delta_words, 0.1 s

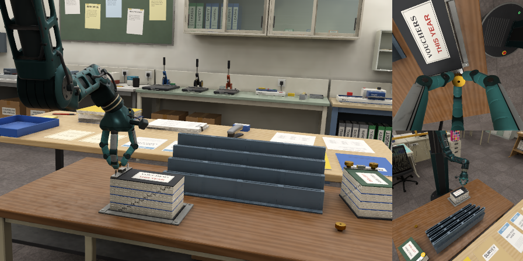R -209 314 1100, 0 100 0, -87 0 -49, 21, tips 0 -17 152, 17 10 152, -17 10 152. Base. Camera 461, 1 19 98, 100 -4 0

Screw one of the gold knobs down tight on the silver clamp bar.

R down 4 tipaway 0 close 15t500507497i490496495m511494494 B500500500
